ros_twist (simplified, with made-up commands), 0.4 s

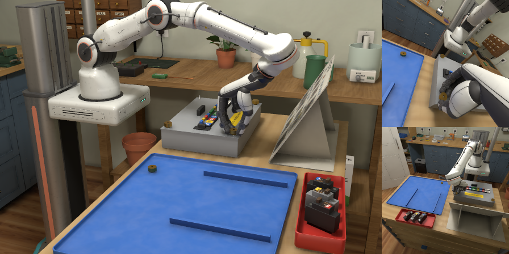R 632 -156 94, -1 -2 -100, -93 37 1, 18, tips 21 45 176, 33 85 178, 8 83 177, -15 61 80, -31 60 72. Base. Camera 949 -1407 599, -32 87 -36, 94 34 -2

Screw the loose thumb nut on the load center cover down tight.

twist: {linear: {x: 0.001, y: 0.000, z: 0.000}, angular: {x: 0.01, y: 0.00, z: -0.89}}
gripper: {position: 0.015}
thumb: {thumb_x: -0.006, thumb_y: -0.028, thumb_z: 0.008}
index: {index_x: 0.002, index_y: 0.013, index_z: 0.005}
middle: {middle_x: 0.000, middle_y: 0.014, middle_z: 0.006}
ring: {ring_x: 0.000, ring_y: 0.000, ring_z: 0.000}
little: {little_x: 0.000, little_y: 0.000, little_z: 0.000}
cmd_vel: {linear: {x: 0.000, y: 0.000}, angular: {z: 0.000}}
